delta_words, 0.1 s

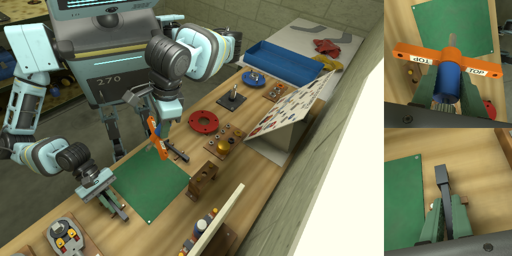R -208 677 236, 56 68 -47, -64 0 -77, 12. L -54 414 358, -10 99 -4, -39 0 92, 30. Base. Camera 701, 5 75 66, 100 -7 0

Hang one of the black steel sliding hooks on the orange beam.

R right 0 close 12 L up 2 away 1 tipaway 0 close 30
